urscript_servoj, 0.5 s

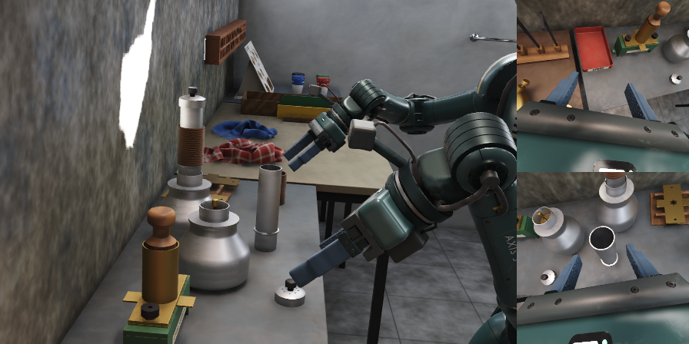R joints 53 55 -53 125 -140 76 52, 515 -208 1031, 72 11 -69, 15 -99 0, 74. L joints 35 39 32 95 55 -111 147, 484 495 1107, 66 -27 -70, -39 -92 0, 78. Torso joints 428. Base. Camera 527 1148 1393, 4 -96 -28, -100 -6 6
servoj([0.9227, 0.9613, -0.9189, 2.1799, -2.4480, 1.3338, 0.9023]) # right
rq_move(83) # right
servoj([0.6029, 0.6877, 0.5539, 1.6606, 0.9678, -1.9307, 2.5730]) # left
rq_move(74) # left
set_torso([0.428])
set_base([0.000, 0.000, 0.0000])

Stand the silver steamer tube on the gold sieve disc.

servoj([0.8862, 0.8688, -0.9634, 1.9916, -2.5304, 1.2095, 0.8505]) # right
